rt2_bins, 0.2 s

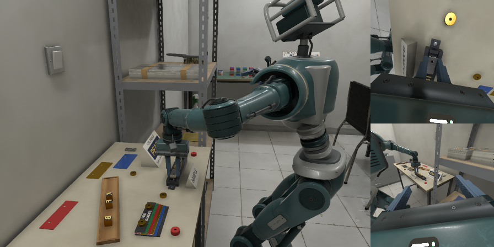R 331 -311 286, 30 95 -7, 93 -28 26, 110. L 345 393 45, 0 -1 -100, 91 41 0, 21. Base. Camera -199 1143 534, 52 -79 -31, -84 -55 -1

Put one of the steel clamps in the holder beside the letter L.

0 128 128 128 128 128 128 0 128 127 128 128 128 128 232 128 128 128
